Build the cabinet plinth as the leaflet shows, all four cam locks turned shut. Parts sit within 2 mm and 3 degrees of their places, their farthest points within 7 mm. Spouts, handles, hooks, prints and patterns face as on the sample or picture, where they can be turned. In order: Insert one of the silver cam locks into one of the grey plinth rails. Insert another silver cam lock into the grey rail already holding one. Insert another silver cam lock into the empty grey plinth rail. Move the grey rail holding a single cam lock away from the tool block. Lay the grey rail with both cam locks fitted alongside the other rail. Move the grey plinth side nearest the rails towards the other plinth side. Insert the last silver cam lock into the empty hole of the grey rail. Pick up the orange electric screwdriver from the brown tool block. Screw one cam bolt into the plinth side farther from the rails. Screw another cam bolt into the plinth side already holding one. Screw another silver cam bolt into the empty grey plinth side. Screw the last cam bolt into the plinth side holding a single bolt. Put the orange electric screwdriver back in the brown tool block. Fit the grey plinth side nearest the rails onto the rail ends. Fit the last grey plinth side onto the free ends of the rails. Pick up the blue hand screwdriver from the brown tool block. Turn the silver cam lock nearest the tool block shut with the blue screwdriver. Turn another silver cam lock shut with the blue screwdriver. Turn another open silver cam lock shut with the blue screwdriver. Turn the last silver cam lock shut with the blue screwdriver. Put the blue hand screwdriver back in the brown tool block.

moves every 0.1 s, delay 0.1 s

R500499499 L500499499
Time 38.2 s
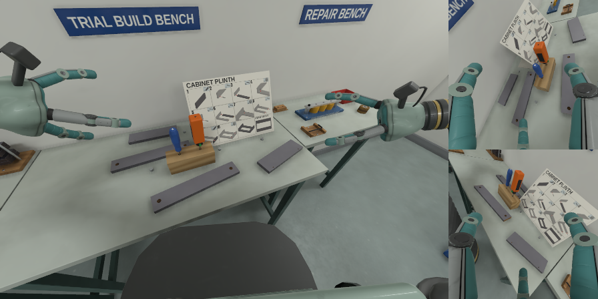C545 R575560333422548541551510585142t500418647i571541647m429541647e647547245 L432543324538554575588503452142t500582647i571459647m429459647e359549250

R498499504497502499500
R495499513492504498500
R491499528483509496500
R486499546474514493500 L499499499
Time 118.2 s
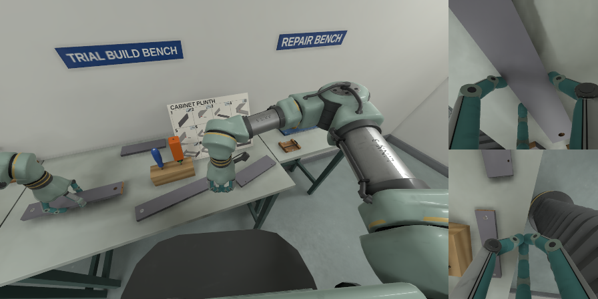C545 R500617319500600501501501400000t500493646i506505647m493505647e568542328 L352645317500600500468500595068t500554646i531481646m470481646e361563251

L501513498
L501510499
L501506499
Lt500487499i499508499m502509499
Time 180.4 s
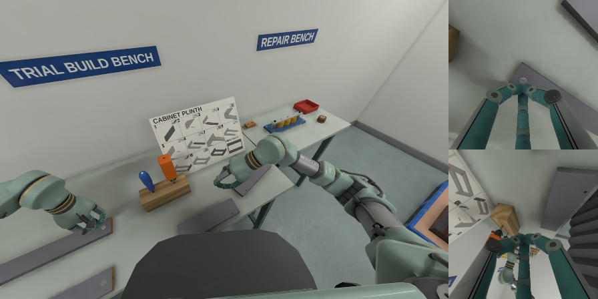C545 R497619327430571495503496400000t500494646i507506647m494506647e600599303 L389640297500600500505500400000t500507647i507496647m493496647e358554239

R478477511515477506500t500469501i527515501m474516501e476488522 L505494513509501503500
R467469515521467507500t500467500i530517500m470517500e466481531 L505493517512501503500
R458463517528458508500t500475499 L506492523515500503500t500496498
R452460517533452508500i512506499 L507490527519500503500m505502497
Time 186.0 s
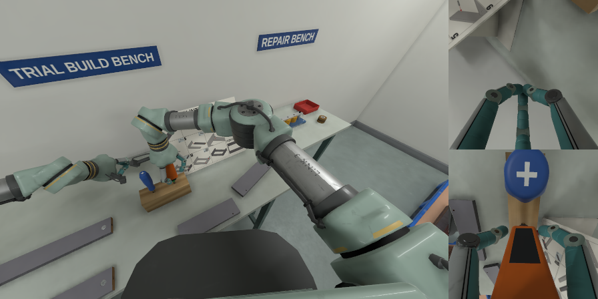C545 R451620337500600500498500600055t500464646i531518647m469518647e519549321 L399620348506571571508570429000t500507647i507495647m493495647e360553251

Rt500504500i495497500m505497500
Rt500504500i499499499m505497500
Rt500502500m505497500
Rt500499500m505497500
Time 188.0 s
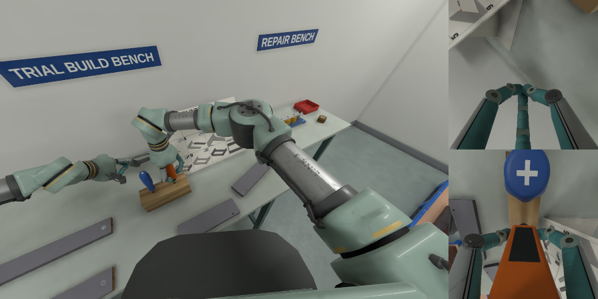C545 R451620337501600500498500600036t500471646i525516646m482510645e519549321 L399620348506571571508570429000t500507647i507495647m493495647e360553251

R501464499i463474472m537480469
R502460499
R502459499500501501500
R506461499500504501500
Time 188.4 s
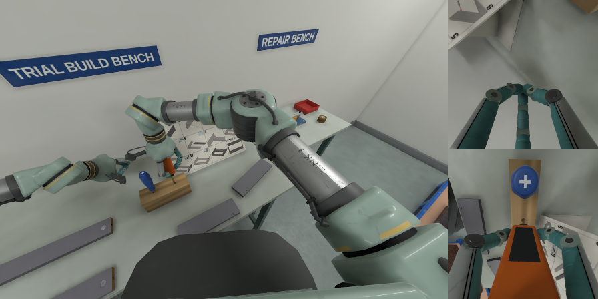C545 R451610337501600500498500600036t500471646i525516646m483510645e519543320 L399620348506571571508570429000t500507647i507495647m493495647e360553251

R513465499500508501500
R529475501501519501500e528490510
R547485502502531500500e546495515
R564494503502543500500 L502498499
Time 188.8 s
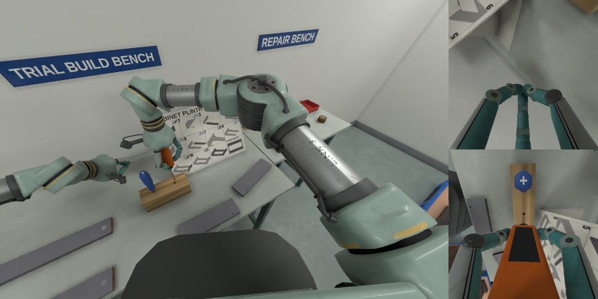C545 R454599337500600500506500600036t500471646i525516646m483510645e523536321 L399620348506570571508570429000t500507647i507495647m493495647e360553251

R574498503502550501500
R579499502502554501500
R580499501502556502500
R581499500502557501500e576513504
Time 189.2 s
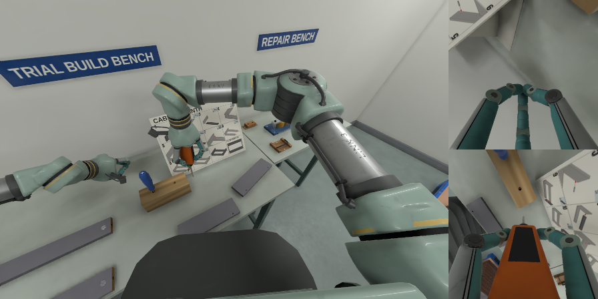C545 R478598339500600503559498581036t500471646i525516646m483510645e551536327 L399620348506571571508570429000t500507647i507495647m493495647e360553251

R580500499502557502500e574514499
R575500499502555502500
R568500499502550501500i463474471
R554499498501540501500
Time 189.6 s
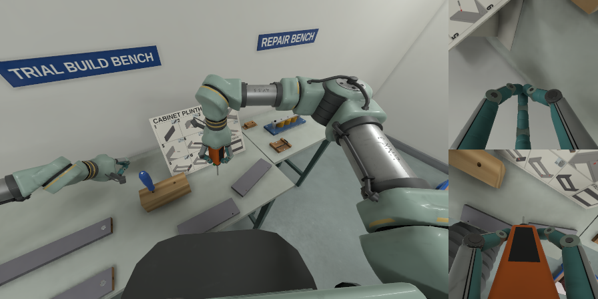C545 R500599339500600506592498538036t500471646i525516646m483510645e570540327 L399620348506570571508570429000t500507647i507495647m493495647e360553251

R539499498501529501500
R523498498501517500500
R511498499
hold
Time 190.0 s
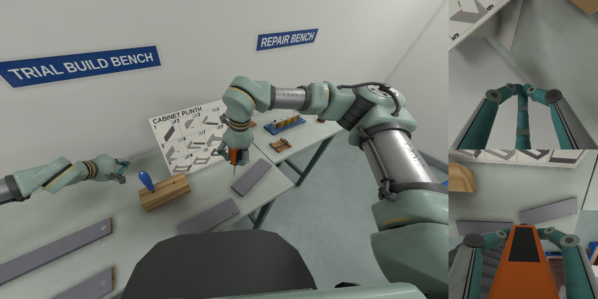C545 R514599339501600507600499500036t500471646i525516646m483510645e583542325 L399620348506571571508570429000t500507647i507495647m493495647e359553251

hold
hold
hold
B500499502
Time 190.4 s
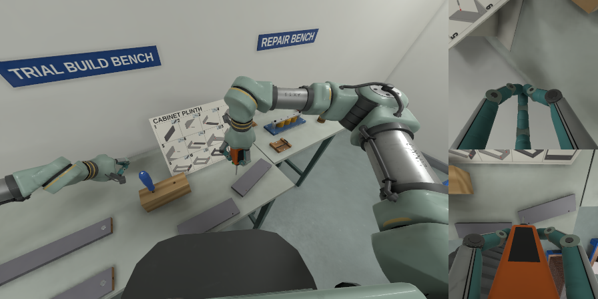C545 R515599340502600507600498499036t500471646i525516646m483510645e584542324 L399620348506571571508570429000t500507647i507495647m493495647e360553250

B499494507
Rt500532482i463473471m537481470 B497488514
R503498498500500501500 B495481522
B494474530
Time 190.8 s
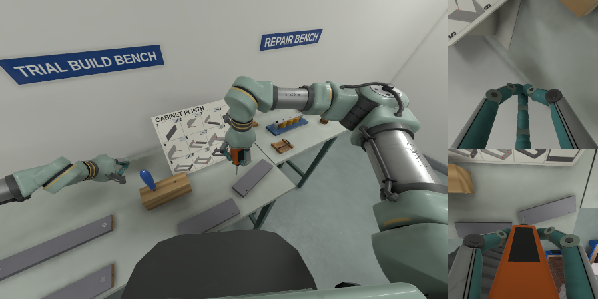C545 R515600339502600507600498499036t500471645i525516646m483510645e585542323 L400621347506571571508570429000t500507647i507495647m493495647e360553251

B493467537
B492461544
B490456550
B490451557
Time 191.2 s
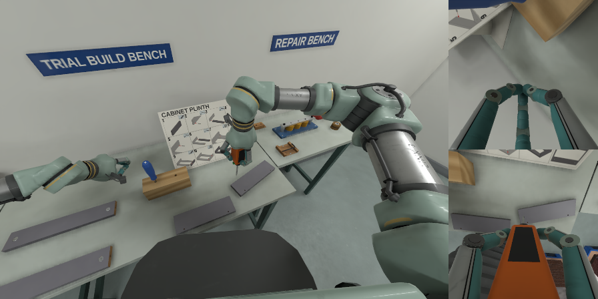C545 R516599340501600507600499499036t500471645i525515646m483510645e585542323 L400620348506570571508570429000t500507647i507495647m493495647e358553254

B489446562
B489441568
B488437572
B488434576
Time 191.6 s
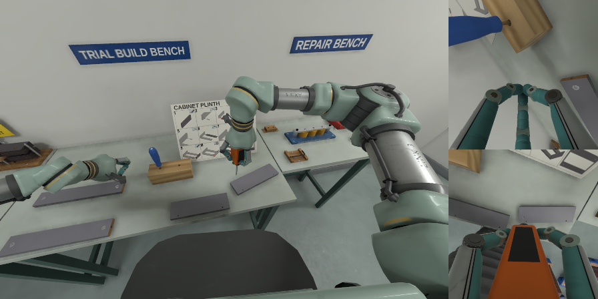C545 R515599340501600507600499499036t500471645i525515646m483510645e585542325 L399620348506570571508570429000t500507647i507495647m493495647e361553251

B487431579
B487428582
B487427584
B487426585
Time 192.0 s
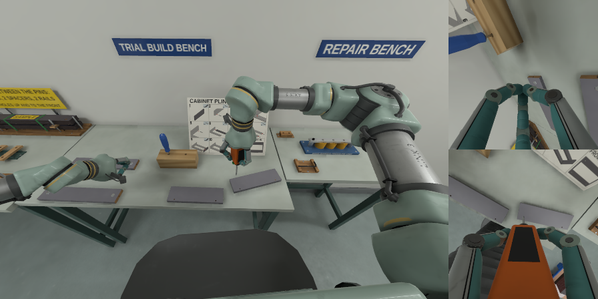C545 R515599340501600507600499499036t500471645i525515646m483510645e584542323 L399620348506570571508570429000t500507647i507495647m493495647e357553257

Ri463472470m536480471 B487425585
B487425585
B487427584
B488429582
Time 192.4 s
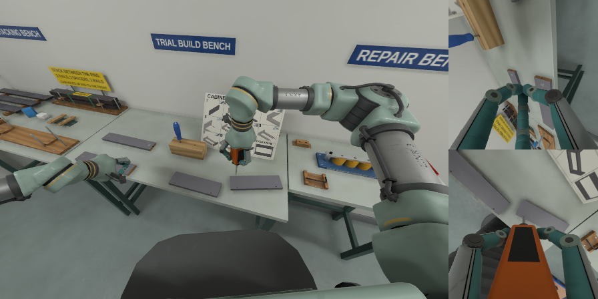C545 R515600340501600507600499499036t500471646i525515646m483510645e583542323 L399620348506570571508570429000t500507647i507495647m493495647e357553257

B488430579
B488433577
B488437573
B489441568
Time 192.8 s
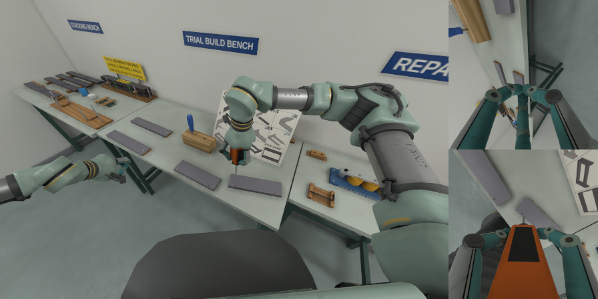C545 R515600340501600507600499499036t500471646i525515646m483510645e583542323 L399620348506571571508570429000t500507647i507495647m493495647e357553256

Lt500495498 B489444563
B490449558
B491455552
Lt500496498 B492461545
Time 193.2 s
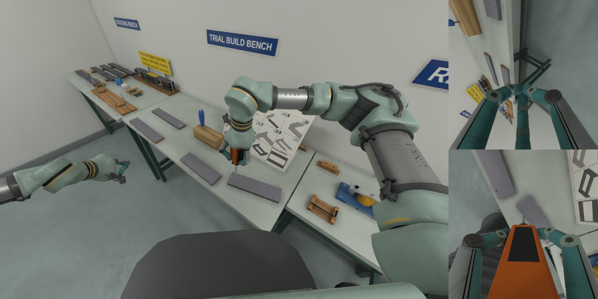C545 R515600340501600507600499499036t500471646i525515646m483510645e583542324 L399620348506570571508570429000t500506647i507495647m493495647e357553254

B492467538
B494473531
B495480524
B497486517
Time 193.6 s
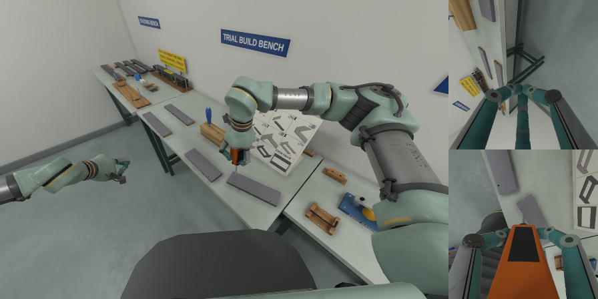C545 R514600340501600507600499499036t500471646i525515646m483510645e583542324 L399620348506570571508570429000t500506647i507495647m493495647e358553252

B498493509
hold
Rm535481472
hold
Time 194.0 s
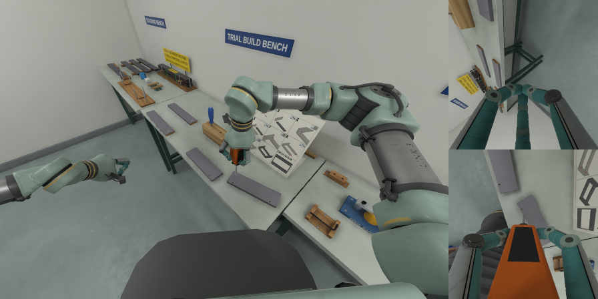C545 R515600340501600507600499499036t500471646i525515646m483510645e583542325 L399620348506571571508570429000t500506647i507495647m493495647e359553251

hold
hold
hold
hold
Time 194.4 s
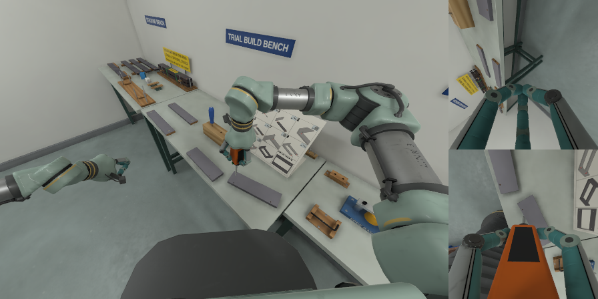C545 R515600339501600507600499499036t500471646i525515646m483510645e584542324 L399620348506571571508570429000t500506647i507495647m493495647e360553250

hold
hold
R510498500500507500500
R521498501501516501500
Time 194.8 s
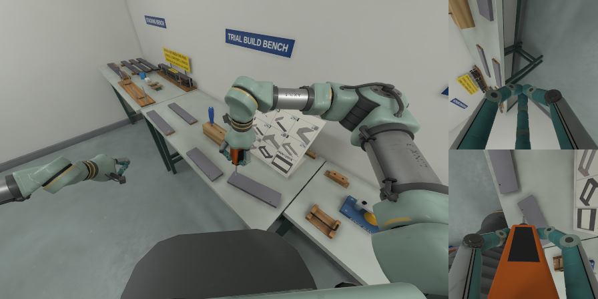C545 R515600340501600507600499499036t500471646i525515646m483510645e584542324 L399620348506571571508570429000t500506647i507495647m493495647e360553251

R540499503501530502500
R555500505502542503500
R569501506502553503500
R577501505503560503500
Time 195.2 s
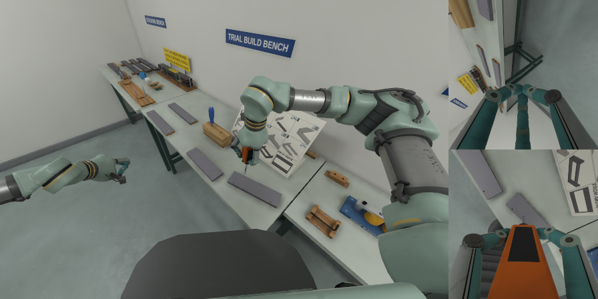C545 R530600341502600508591502459036t500471646i525515646m483510645e597545319 L399620348506570571508570429000t500506647i507495647m493495647e360553251

R580501504503565503500
R581501503503566504500
R580501504503567504500
R579501504503567504500
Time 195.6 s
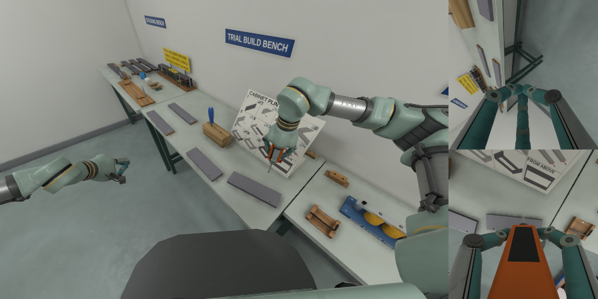C545 R555601343503600509541507409036t500471646i525515646m483510645e616549307 L399620348506571571508570429000t500506647i507495647m493495647e359553251

R576501505503567504500
R574501505503567504500
R572501507504567504500
R570501508504567504500
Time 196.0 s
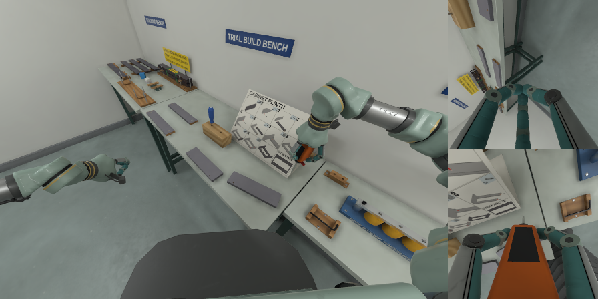C545 R576602345505599509477510403036t500471646i525515646m483510645e626552297 L399620348506571571508570429000t500506647i507495647m493495647e359553251

R567501510504567504500
R564501511503567504500
R561501514503567504500
R558501517503566503500
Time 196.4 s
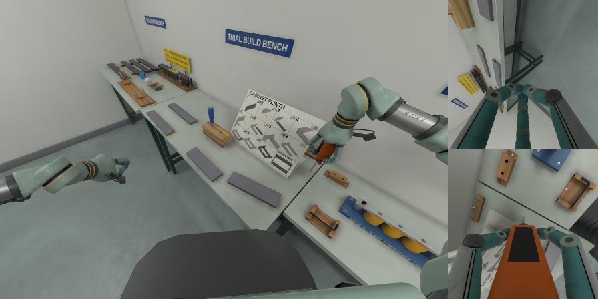C545 R600603350506599508413510453036t500471645i525515646m483510645e634555286 L399620348506571571508570429000t500506647i507495647m493495647e359553251

R553501520503564503500 Lt500497498
R547501523503560502500i463472469m535481473
R539505526504547501500
R532508531504532499500
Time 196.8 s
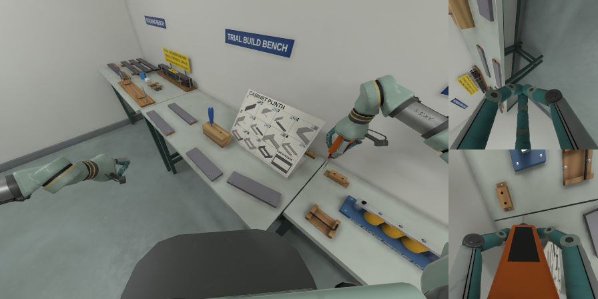C545 R614604356508599506401507511036t500471646i525515646m483510645e634556286 L399620348506571571508570429000t500507647i506495647m494495647e359553251

R526512534505517497500
R522514536505508496500
R520516536505503495500
R519516536505500495500 Lt500496498
